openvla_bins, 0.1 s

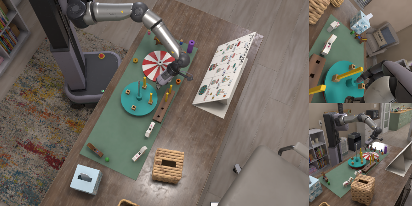R 40 -87 1602, -9 29 95, -83 51 -24, 19, tips 12 17 104, 13 62 105, 5 36 62, -8 34 56. Base. Camera 1671, 4 -35 -93

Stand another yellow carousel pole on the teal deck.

132 132 131 126 123 107 62 128 128 128 128 128 128 128 128 128 128 128 128 128 128 128
